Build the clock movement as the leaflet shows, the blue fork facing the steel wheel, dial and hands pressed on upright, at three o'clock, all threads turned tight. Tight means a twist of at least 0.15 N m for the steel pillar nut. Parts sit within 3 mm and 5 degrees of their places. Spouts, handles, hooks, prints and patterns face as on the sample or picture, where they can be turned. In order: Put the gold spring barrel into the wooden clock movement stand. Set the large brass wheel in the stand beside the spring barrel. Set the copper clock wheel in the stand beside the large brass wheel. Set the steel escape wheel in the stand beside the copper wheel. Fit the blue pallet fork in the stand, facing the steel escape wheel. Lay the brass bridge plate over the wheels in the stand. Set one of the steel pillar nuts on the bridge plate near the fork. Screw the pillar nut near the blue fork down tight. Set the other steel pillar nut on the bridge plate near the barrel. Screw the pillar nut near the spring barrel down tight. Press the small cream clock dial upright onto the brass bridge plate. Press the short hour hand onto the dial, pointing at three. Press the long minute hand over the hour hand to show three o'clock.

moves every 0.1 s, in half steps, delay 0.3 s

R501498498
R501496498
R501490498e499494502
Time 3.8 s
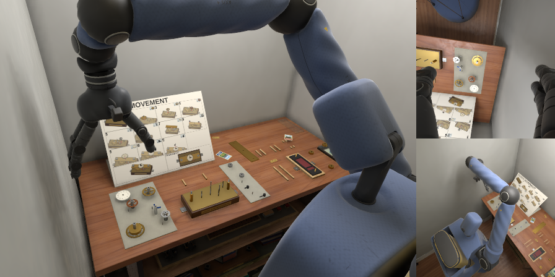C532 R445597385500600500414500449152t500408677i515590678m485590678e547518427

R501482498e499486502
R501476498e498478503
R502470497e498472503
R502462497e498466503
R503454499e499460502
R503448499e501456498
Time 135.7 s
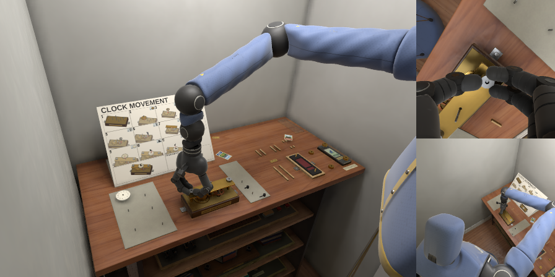C532 R489672436500600500412500547007t500483657i515510658m485516661e563552505

R504498503500410500500i500504500e494474497
R502498504500402500500t500498500m500503500
R501498502500398500500t500501500e493466495
R502500499500424500500t500501500
R502498499500464500500i500499499
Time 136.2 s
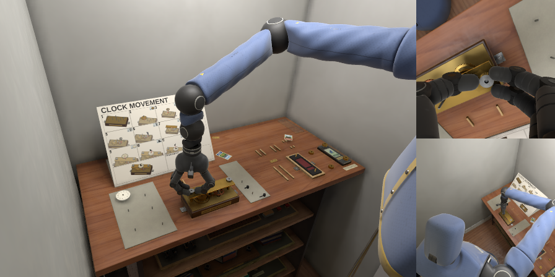C532 R490672436500600500400500500016t500479657i515515658m485520661e562548504

hold
Ri500498499
Rt500500502i500501501m500498499
Rt500504502i500502501m500494499
hold
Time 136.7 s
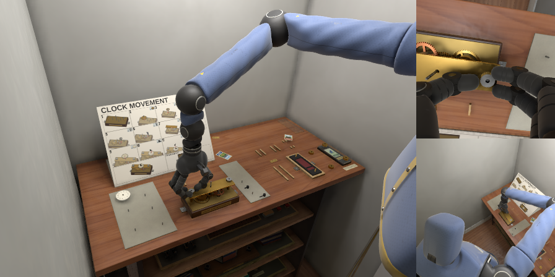C532 R490672437500600500414500449017t500479657i515517659m485521661e561543503

Rt500505500i500501501m500495500
Rt500499500m500495500
Rm500495500
Rt500503498i500497499m500497499
Rt500510495i500493497m500494496
Rm500495496
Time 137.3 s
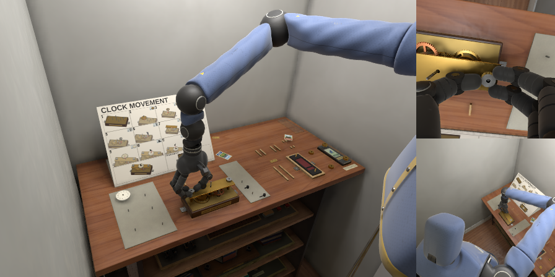C532 R490672437500600500414500449012t500483659i515519660m485515660e561543503

R501496497500518500500i500494497m500495496
R499496498500546500500t500510494i500492496m500493496
R499496498500564500500t500511493i500490495m500492495
R501496497502572499500t500512493m500491495e506524503
R499498498502572499500t500514492i500488494m500491495
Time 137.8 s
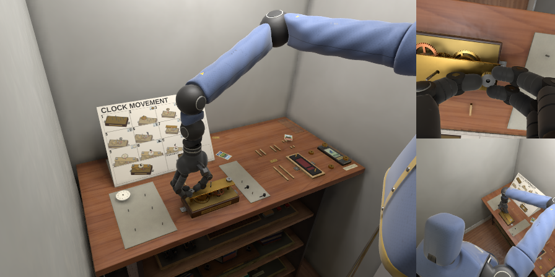C532 R490672437500600500411500454009t500484658i515518660m485513659e561543504

R499498498503572501500t500515491i500487493m500488494e506522503
R499500498501574502500t500516490i500487492m500487493
R500500500500574500500e506520503
R501500502500556500500
R501500502500528500500i500492493m500482491
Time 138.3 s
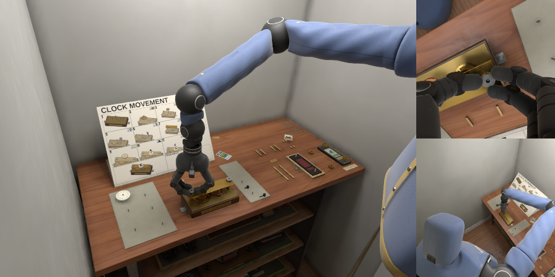C532 R490672436500600500401500513008t500484658i515516660m485514660e563549505

hold
hold
Rt500511494i500495496m500487494
Rt500503498i500499499m500496498
Rt500499500i500501500m500501500
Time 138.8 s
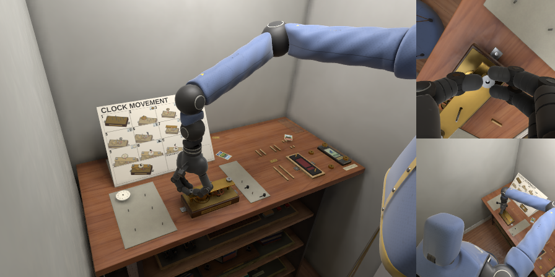C532 R490672436500600500413500549007t500485658i515512659m485517660e564552505

Rt500497500i500503500m500502500
Rt500496500i500504500m500504500
Rt500496500i500507500m500505500
Rt500494501i500511502
Rt500496501i500512503
Rt500498501i500507502
Ri500501500
hold
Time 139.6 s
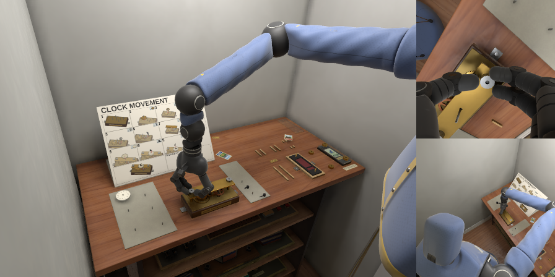C532 R490672436500600500413500549018t500479658i515517658m485521660e564552505

hold
Ri500499500
hold
hold
R501480497t500495500i500505500m500505500
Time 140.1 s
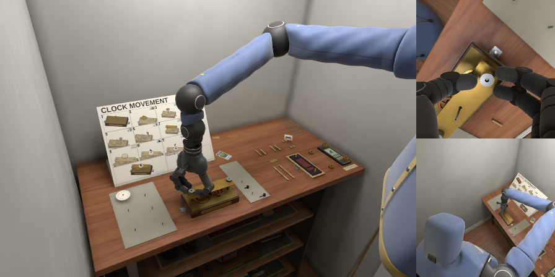C532 R490672436500600500413500550024t500476659i515523660m485522660e564552505

R497466499502494499500t500487501i500513502m500513502
R476468501502466499500t500486505i500514505m500514505
R453484505500434500500t500490504
R440496507500418500500m500505502e467474472
R437502509500414500500e462472466
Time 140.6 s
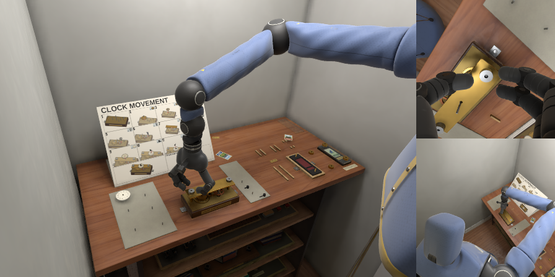C532 R489668437500600500411500546040t500468660i515530661m485530661e564550505

R438504508500412500500i500501500e460472463
R441506509501412502500
R438502510501412502500
R437504509501410502500e456476455
R437506509501410502500e453462446
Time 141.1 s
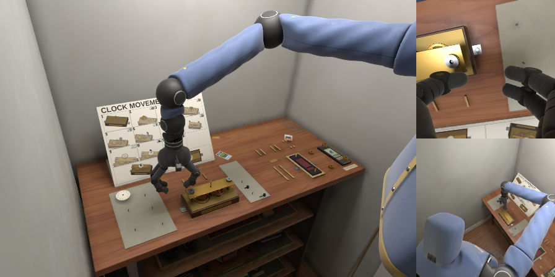C532 R473669439501600500404501472054t500461663i515537665m485537665e555543497

R437504509501410502500e455466445
R436504507501408502500e457474444
R434504508501406502500e455484436
R432506509500404500500e453486432
R435506510500406500500e454490427
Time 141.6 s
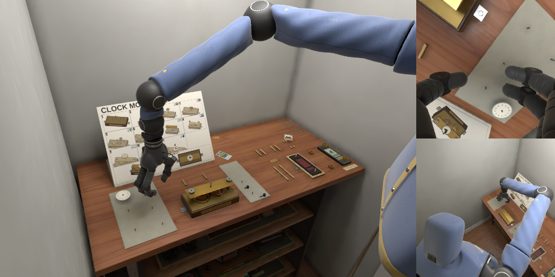C532 R456671442500600500456500410054t500461663i515537665m485538665e543534485

R433506511501406502500e455494424
R434514508501404502500e454506418
R430516510501402502500
R436528507501408502500
R442534506501416502500
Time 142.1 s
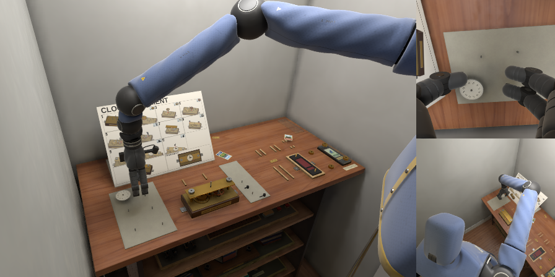C532 R438674445501600500540499409054t500461663i515537665m485538665e532530467

R461532503502440504500
R479522500502468504500e490550473
R496510500501488502500
hold
hold
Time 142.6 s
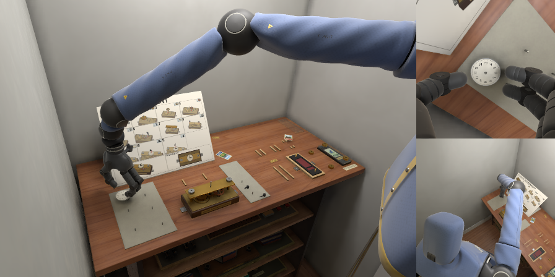C532 R423681448501600500590500457054t500461663i515537665m485538665e522536446

R503498496
hold
hold
R503500496
hold
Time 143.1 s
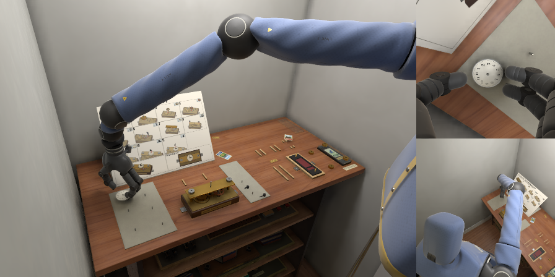C532 R423682448500600500591500460054t500461663i515537665m485538665e522539446

hold
hold
R504504495
R506512494e501532502
R505518493e502542499
R503518496e501542493
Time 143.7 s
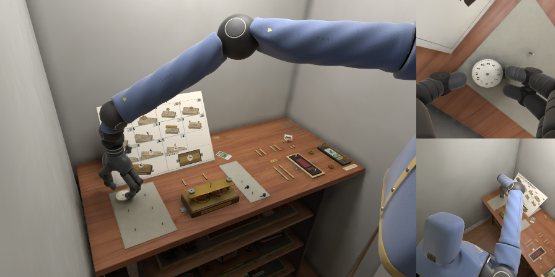C532 R423683447500600500591500459054t500461663i515537665m485538665e522539446

R501510497e499536489
R504508498e499534489
hold
R503502496
hold
